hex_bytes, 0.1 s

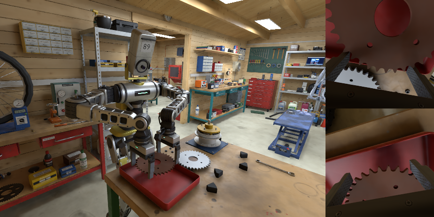R -78 433 629, -1 100 -2, -69 0 72, 110. L 34 433 736, 1 100 2, -70 -1 72, 110. Base. Camera 500, 1 26 97, 100 -3 0

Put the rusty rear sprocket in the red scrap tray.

81E80F8AD80080080000882880C8AC800800800000800800800
